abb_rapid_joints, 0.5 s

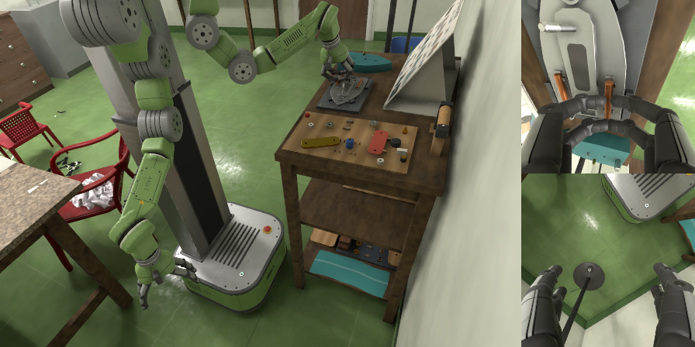R joints 68 -38 45 74 150 97 30, 175 -429 700, 0 0 -100, 60 80 0, 126, tips 18 -74 147, 18 74 147, -18 74 147, -18 -74 147. L joints 36 -23 46 94 130 124 100, 380 455 897, 16 26 -95, -99 -1 -17, 4, tips 18 10 131, 18 -10 131, -18 -5 130, -18 6 129. Torso joints 743. Base. Camera 692 -651 1483, -42 61 -67, 88 45 -14
T_ROB_R: MoveAbsJ [67.8,-37.7,45.2,73.7,150.3,97.5,29.6], vmax, fine, tool0;
T_ROB_R: g_MoveTo 126.1;
T_ROB_R: Set_thumb [18.4,-73.9,146.7];
T_ROB_R: Set_index [18.4,73.7,146.7];
T_ROB_R: Set_middle [-18.4,73.7,146.7];
T_ROB_R: Set_ring [-18.4,-73.7,146.7];
T_ROB_L: MoveAbsJ [36.4,-22.8,45.5,93.7,129.9,123.9,100.1], vmax, fine, tool0;
T_ROB_L: g_MoveTo 4.1;
T_ROB_L: Set_thumb [18.3,9.9,130.9];
T_ROB_L: Set_index [18.4,-10.3,130.6];
T_ROB_L: Set_middle [-18.4,-4.8,129.7];
T_ROB_L: Set_ring [-18.4,6.1,129.3];
Set_torso [742.7];
Set_base [0.0,0.0,0.0];

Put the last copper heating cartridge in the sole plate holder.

T_ROB_R: Set_thumb [18.4,-73.8,146.7];
T_ROB_R: Set_index [18.4,73.6,146.7];
T_ROB_R: Set_middle [-18.4,73.6,146.7];
T_ROB_R: Set_ring [-18.4,-73.6,146.7];
T_ROB_L: MoveAbsJ [36.4,-22.5,43.9,93.7,131.2,121.8,101.5], vmax, fine, tool0;
T_ROB_L: g_MoveTo 0.0;
T_ROB_L: Set_thumb [18.3,1.4,125.3];
T_ROB_L: Set_index [18.4,2.3,123.0];
T_ROB_L: Set_middle [-18.4,5.3,123.4];
T_ROB_L: Set_ring [-18.4,-3.0,124.1];
Set_base [0.0,-0.1,0.0];
